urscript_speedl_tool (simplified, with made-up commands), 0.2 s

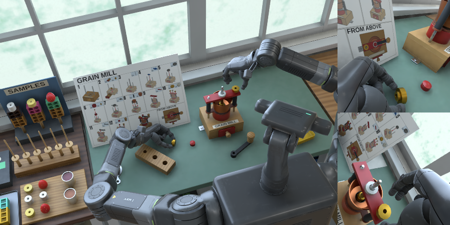R 177 1161 1097, 0 100 0, -80 0 60, 46, tips 15 17 125, 23 78 125, 6 78 125, -10 40 65, -21 39 59. L -82 1368 988, 76 63 -19, -24 0 -97, 15, tips 14 -26 125, 15 -68 126, 6 -44 66, -10 -42 59, -22 -41 54. Base. Camera 1387, -5 77 64, 100 7 0

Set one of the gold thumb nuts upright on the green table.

right: speedl(in_tool([0.000, 0.000, 0.000, 0.00, 0.00, 0.00]), a=5)
right: rq_move(134)
right: set_thumb([0.000, 0.000, 0.000])
right: set_index([0.000, 0.000, 0.000])
right: set_middle([0.000, 0.000, 0.000])
right: set_ring([0.000, 0.000, 0.000])
right: set_little([0.000, 0.000, 0.000])
left: speedl(in_tool([0.017, -0.001, -0.013, 0.00, 0.00, 0.00]), a=5)
left: rq_move(204)
left: set_thumb([-0.001, 0.024, 0.001])
left: set_index([0.000, -0.015, 0.000])
left: set_middle([0.000, 0.000, 0.000])
left: set_ring([0.002, -0.003, 0.005])
left: set_little([0.000, 0.000, 0.000])
set_base([0.000, 0.000, 0.00])
